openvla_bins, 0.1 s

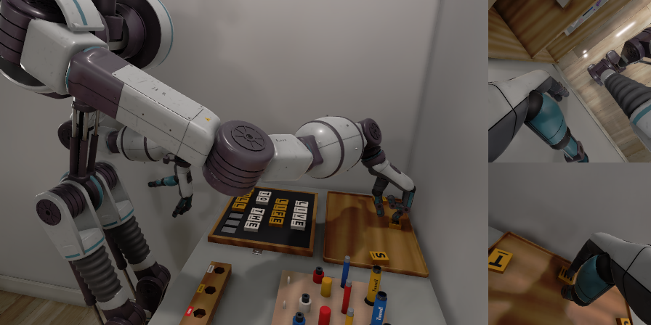R 424 147 1030, -6 93 37, 93 18 -31, 8, tips 21 38 153, 23 79 155, 9 54 93. L -297 135 1313, -74 48 47, -61 -77 -17, 119, tips 21 14 152, 30 -130 154, 6 -130 154. Base. Camera 1374, 1 -93 -36

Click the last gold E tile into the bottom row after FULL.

132 128 126 134 130 123 18 128 128 128 128 127 127 128 128 128 128 128 128 128 128 128 255 128 128 128 128 128 128 128 128 128 128 128 128
